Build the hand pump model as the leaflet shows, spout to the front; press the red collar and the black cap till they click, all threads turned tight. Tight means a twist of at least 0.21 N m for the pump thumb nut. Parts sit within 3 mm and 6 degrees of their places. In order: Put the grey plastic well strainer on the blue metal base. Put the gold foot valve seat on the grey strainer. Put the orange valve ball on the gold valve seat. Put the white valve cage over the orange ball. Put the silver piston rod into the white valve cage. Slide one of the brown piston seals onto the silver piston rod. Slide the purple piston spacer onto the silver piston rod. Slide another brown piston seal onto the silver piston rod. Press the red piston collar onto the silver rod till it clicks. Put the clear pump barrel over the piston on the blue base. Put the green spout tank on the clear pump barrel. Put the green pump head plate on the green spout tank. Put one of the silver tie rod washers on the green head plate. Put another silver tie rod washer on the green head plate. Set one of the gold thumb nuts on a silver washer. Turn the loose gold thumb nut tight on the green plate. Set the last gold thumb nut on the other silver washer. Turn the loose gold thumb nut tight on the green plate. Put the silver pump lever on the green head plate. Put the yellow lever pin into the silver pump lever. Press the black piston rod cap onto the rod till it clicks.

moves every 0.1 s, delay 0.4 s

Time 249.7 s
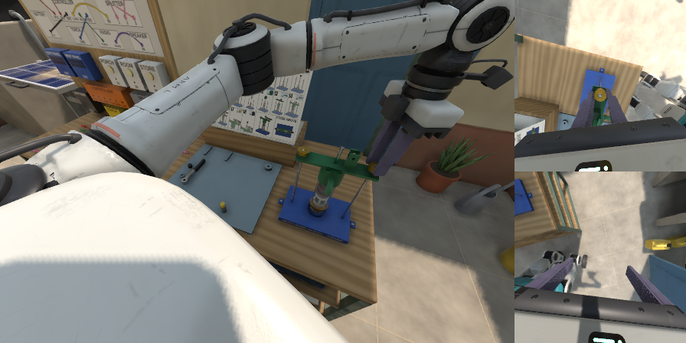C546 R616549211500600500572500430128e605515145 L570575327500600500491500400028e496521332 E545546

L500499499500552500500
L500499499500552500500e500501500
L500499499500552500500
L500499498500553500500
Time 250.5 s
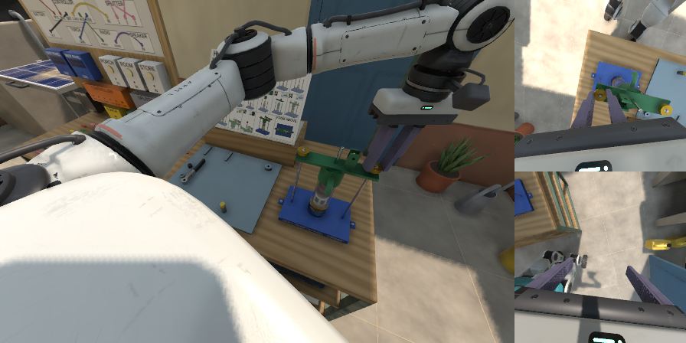C546 R616548211500600500572500430128e604515145 L570575327500600500400500509028e496523332 E545546

L499499499500541500509
L499499499500525501500e500498499
L499499499500500501500
L499499499500477500500
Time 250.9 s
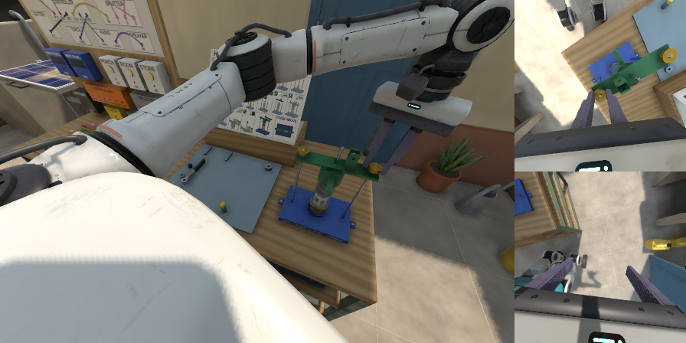C546 R616549211500600500572500430128e605515145 L570575327500600500436500577028e496524332 E545546

L500501500500460500500
L500501501500451500500e500498500
L500500500500448500500
L500500500500448500500
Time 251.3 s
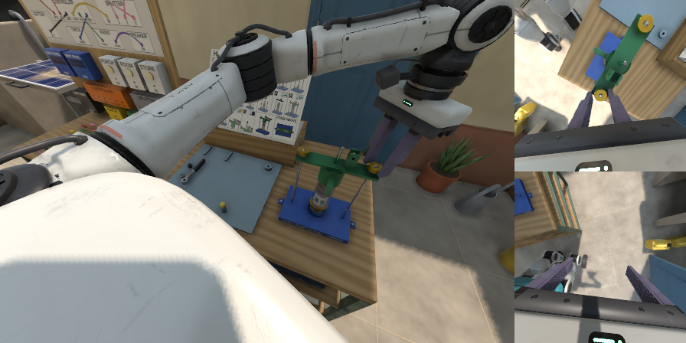C546 R616548211500600500572500430128e605515145 L570575327500600500467500594037e497523332 E545546

L500501500500448500500e499498500
L500500501500448500500
L500499500500448500500
L500500500500448500500e501497499
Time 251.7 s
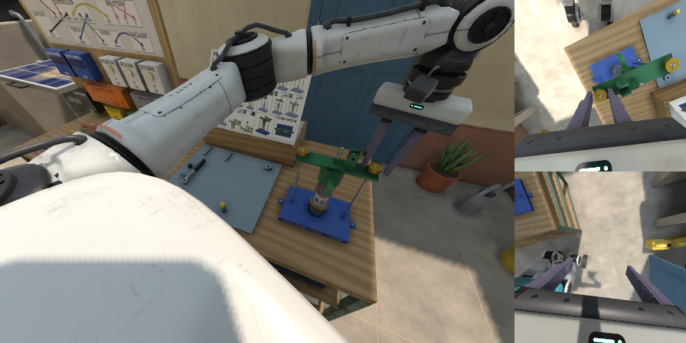C546 R616549211500600500572500430128e605515145 L570575327500600500415500553037e496523332 E545546

L500501500500448500500
L500500500500447500500
L500499500500447500500e501496499
L500500500500448500500
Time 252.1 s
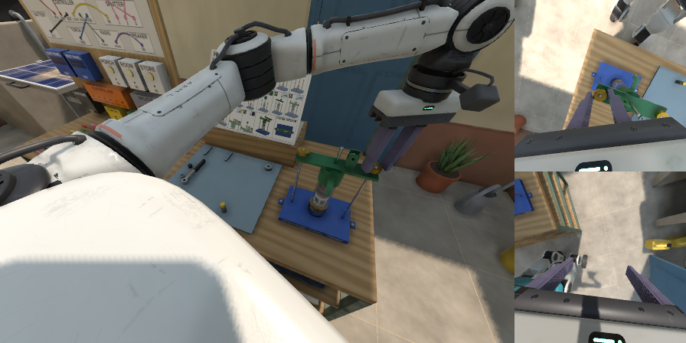C546 R616549211500600500572500430128e605515145 L570575327500600500403500477037e496523332 E545546

L500500500500448500500
L499501500499448500500e500497500
L500500500499448500500
L500499500500448500500
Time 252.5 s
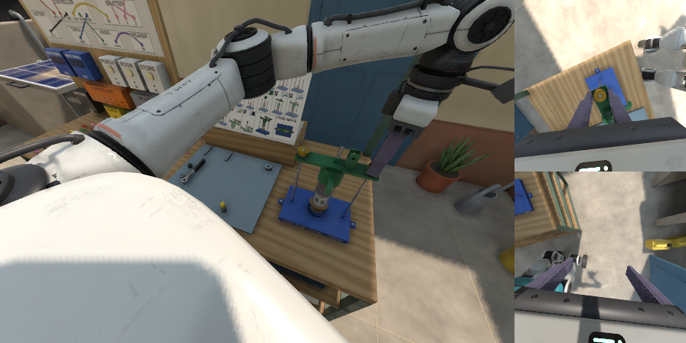C546 R616548211500600500572500430128e605515145 L570575327500600500448500415037e496521332 E545546

L500500499500448500500
L500500500500448500500e500494499
L500500500500448500500
L500499500500448500500
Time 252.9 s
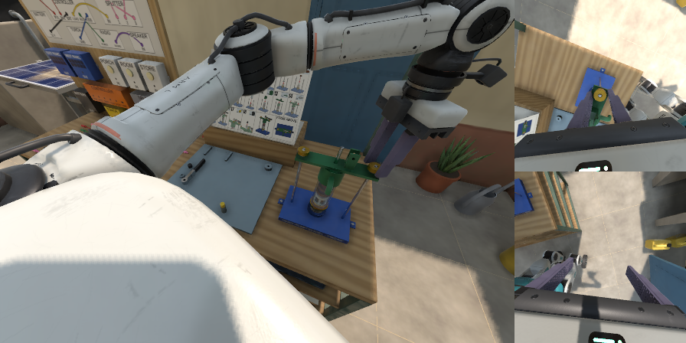C546 R616548211500600500572500430128e605515145 L570575327500600500523500403037e496520332 E545546

L500500500500448500500
L500500500500447500500e499495499
L500500500500447500500
L500500500500448499500
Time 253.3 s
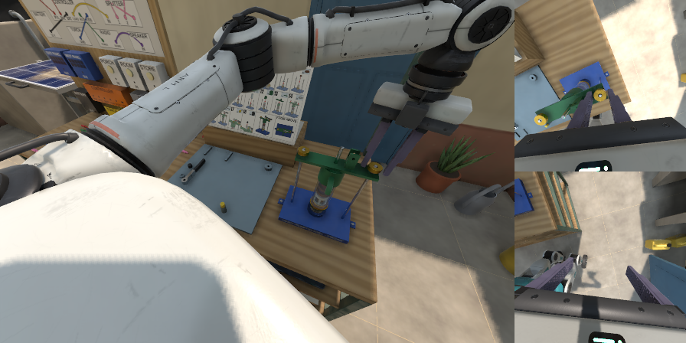C546 R616548211500600500572500430128e605515145 L570575327500600500585500447037e496519331 E545546

L500500500500448500500
L500500500500450500463e499495499
L500500500500460500500
L500500500500472500500
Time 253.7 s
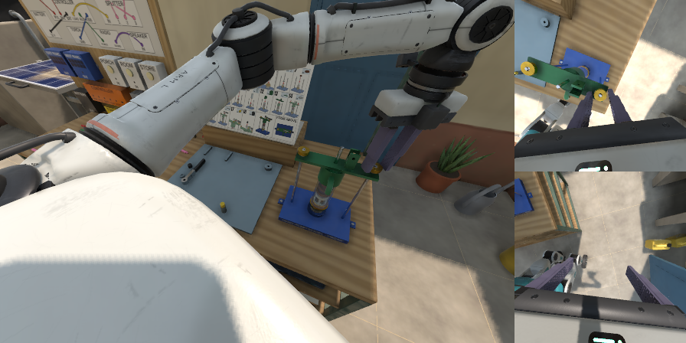C546 R616548211500600500572500430128e605515145 L570575327500600500597500523037e496517331 E545546

L500500500500485500500
hold
hold
hold
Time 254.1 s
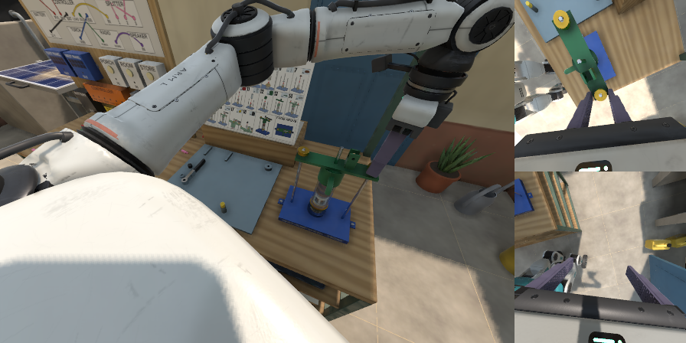C546 R616549211500600500572500430128e605515145 L570575327500600500559500581037e495516331 E545546

hold
L499500499500515500500
L499500499500530500500
L500500499500542500500
L500500499500549500500e500501500
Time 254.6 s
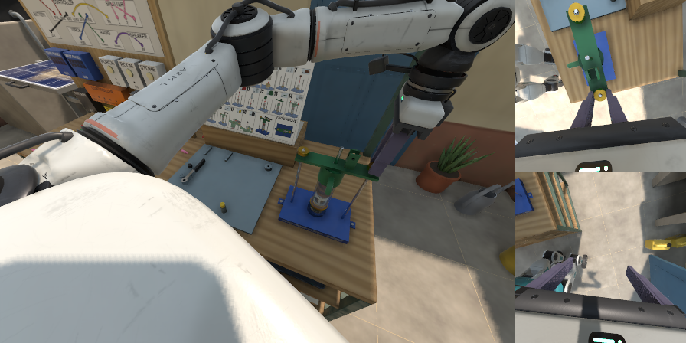C546 R616549211500600500572500430128e604515145 L570575327500600500547500588029e495516331 E545546

L500500499500552500500
L500500499500553500500
L500500500500553500500
L500500500500552500500e499502501
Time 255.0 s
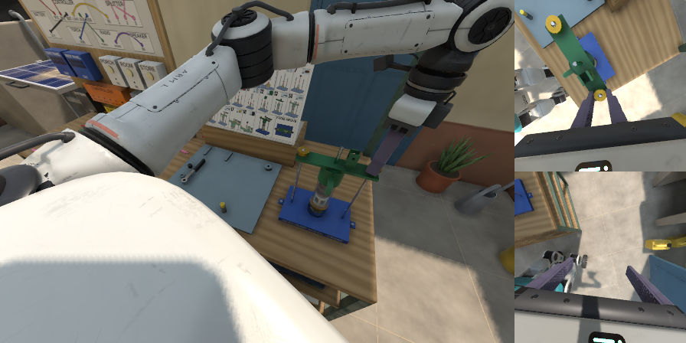C546 R616549211500600500572500430128e604515145 L570575327500600500577500564029e495517331 E545546

L500500500500552500500
L500500499500552500500
L500500499500552500500
L500500499500552500500e501501500
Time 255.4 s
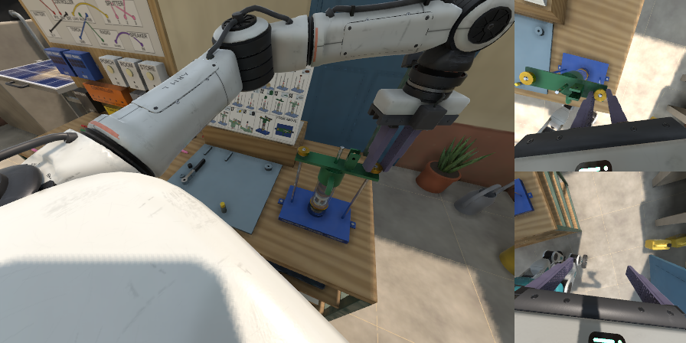C546 R616548211500600500572500430128e605515145 L570575327500600500600500501029e495519331 E545546

L500500499500553500500
L500500499500553501500
L500500499500552501500
L500500499500552500500e500500500
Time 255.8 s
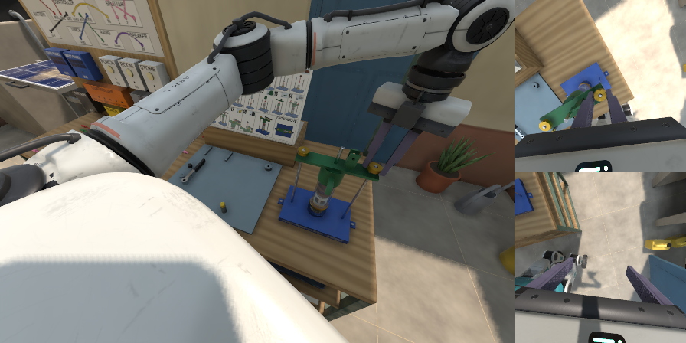C546 R616549211500600500572500430128e605515145 L570575327500600500564500424029e495520332 E545546

L500500499500552500500
L500500499500553500500
L500500499500553500500
L500500499500552500500e500500500
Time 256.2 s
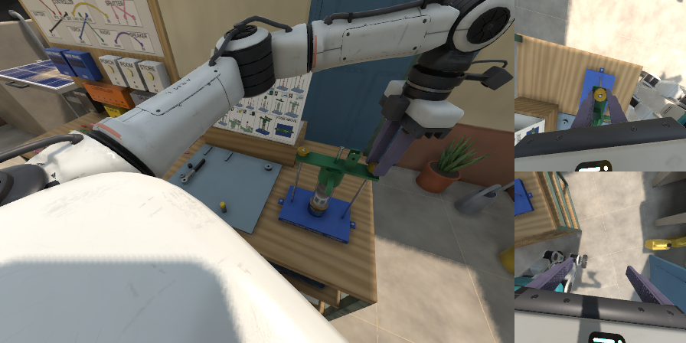C546 R616548211500600500572500430128e605515145 L570575327500600500491500400029e496522332 E545546

L500500499500552500500
L500500499500553500500
L500500499500553500500
L500500499500552500500e500500500
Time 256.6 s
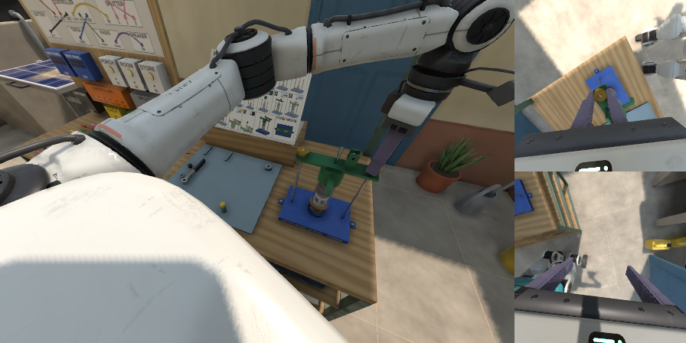C546 R616549211500600500572500430128e604515145 L570575327500600500423500436029e496522332 E545546

L500500499500552500500
L500500499500552500500
L500500499499552500500
L499500499500551500510e499500501
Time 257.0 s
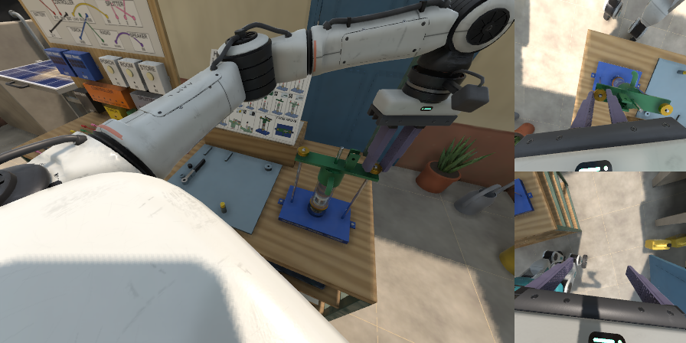C546 R616549211500600500572500430128e604515145 L570575327500600500400500509029e496523332 E545546

L499500499500541500508
L499500499500526501500
L499500499500500501500
L499500499499476500500
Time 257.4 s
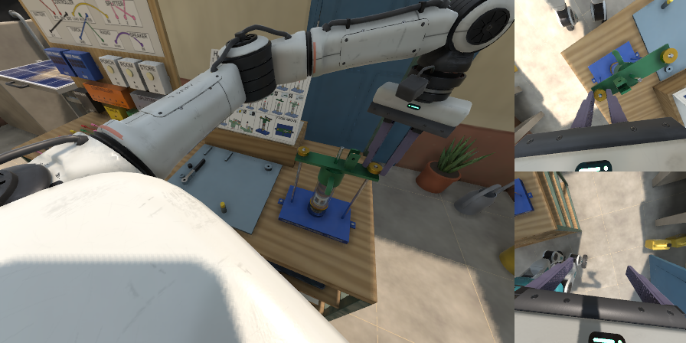C546 R616549211500600500572500430128e605515145 L570575327500600500436500577029e497524332 E545546

L500500500500460500500e498498500
L500500500500452500500
L501499500500448500500
L500500501500447500500e501496499
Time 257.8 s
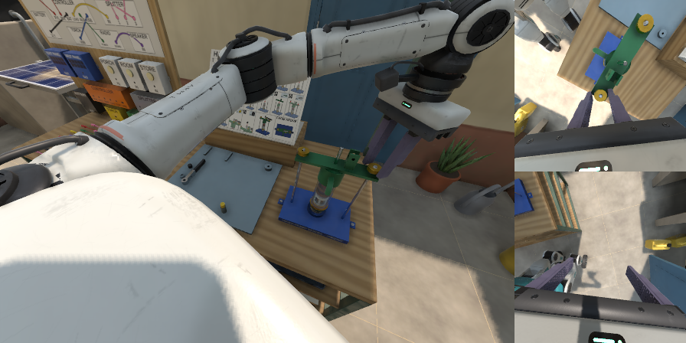C546 R616549211500600500572500430128e605515145 L570576327500600500467500594037e497524332 E545546

L500500500500448500500
L500500500500448500500
L500500500500448500500
L500500500500448500500e499497500
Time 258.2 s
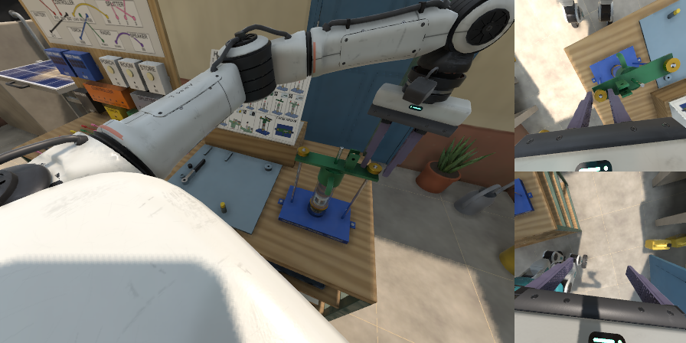C546 R616549211500600500572500430128e605515145 L570575327500600500415500553037e496524332 E545546

L500500500500448500500
L500500500500447500500
L500500500500447500500e499498500
L500500500500448500500
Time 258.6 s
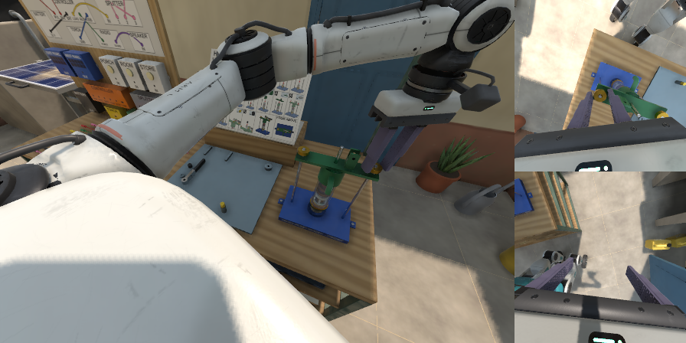C546 R616548211500600500572500430128e605515145 L570575327500600500403500477037e496523332 E545546

L500500500500448500500
L500500500500448500500e499496499
L500500500500448500500
L500500500499448500500
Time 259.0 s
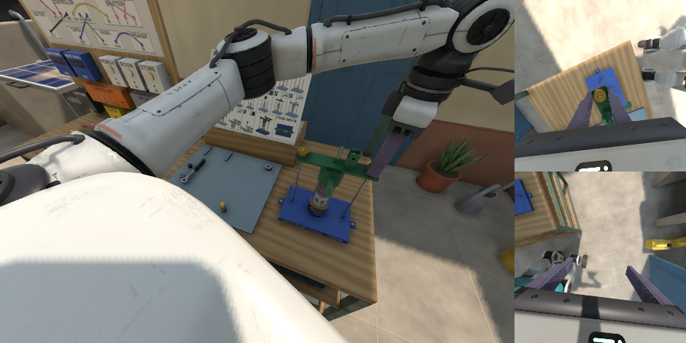C546 R616549211500600500572500430128e605515145 L570576327500600500448500415037e496522332 E545546

L500500500499448500500
L500500500500448500500e498496500
L500500500500448500500
L500499500500448500500
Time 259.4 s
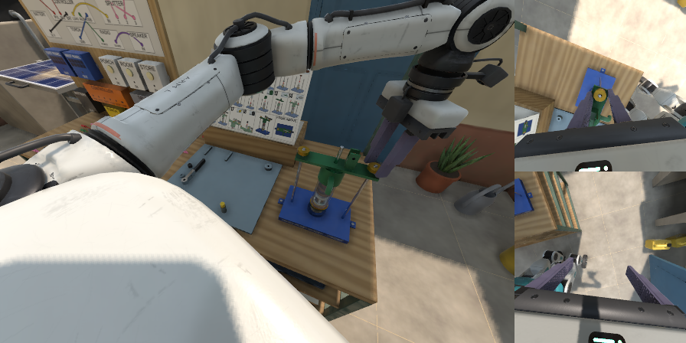C546 R616548211500600500572500430128e605515145 L570575327500600501523500403037e496520332 E545546

L500500500500448500500e499496499
L500500500500448500500
L500500500500447500500
L500500500500447500500e499495499
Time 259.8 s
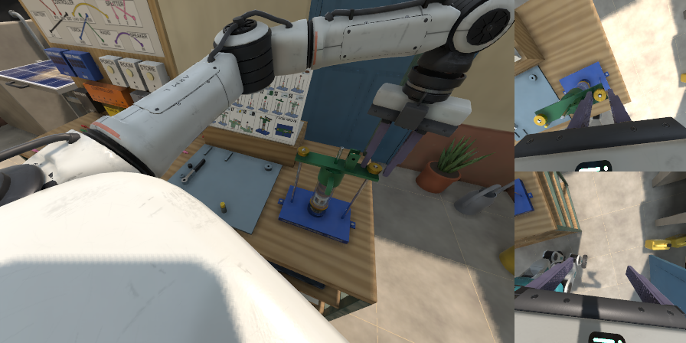C546 R616549211500600500572500430128e605515145 L570575327500600500585500447037e496520332 E545546

L500500500500448500500
L500500500500450500463
L500500500500460500500
L500500500500472499500
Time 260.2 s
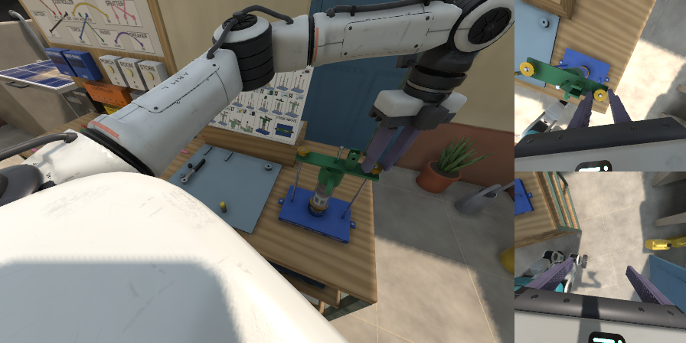C546 R616548211500600500572500430128e605515145 L570575327500600500597500523037e496518331 E545546

L500500500500485499500
hold
hold
hold
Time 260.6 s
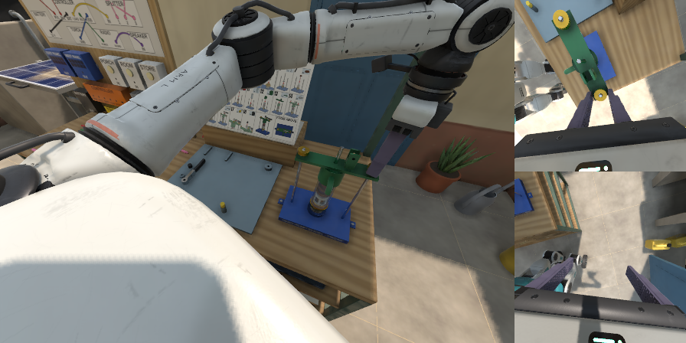C546 R616548211500600500572500430128e605515145 L570575327500600500559500581037e496517331 E545546

hold
L499500500500515501500e500498499
L499500500500531501500
L499500500500543500500
L499500500500550500500
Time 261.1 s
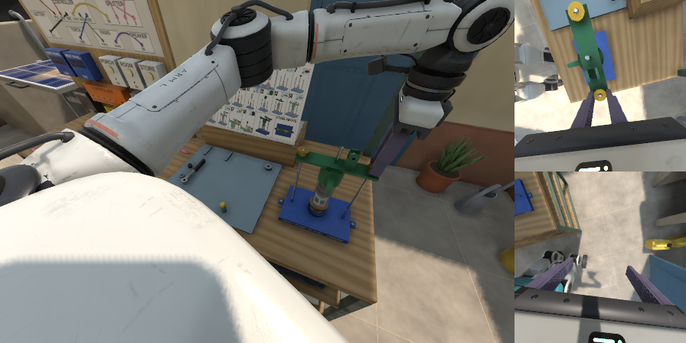C546 R616548211500600500572500430128e604515145 L570575327501600500547500588029e495517331 E545546

L499500500500554500500e502501500
L499500500500555500500
L500500500500554500500
L500500500500554500500
